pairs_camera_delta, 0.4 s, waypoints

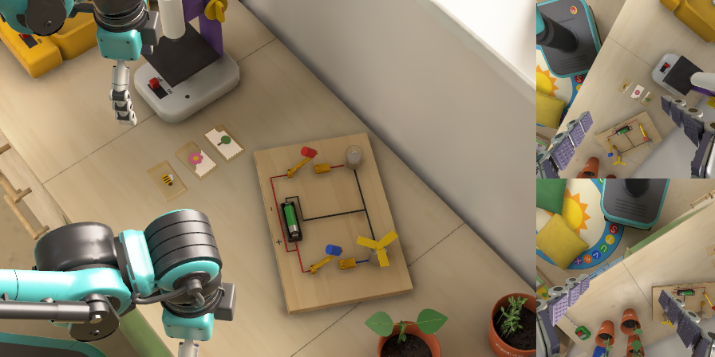R -83 200 1105, 0 51 86, 12 -86 50, 116. L -190 -134 1294, 1 51 86, 12 -86 50, 116. Camera 1936, -1 -51 -86

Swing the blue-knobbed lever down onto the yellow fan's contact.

R: position x=+0 y=+0 z=+0 | L: position x=+19 y=+15 z=-2 rotation rx=-0.2 ry=+1.2 rz=-1.8 grip=-40
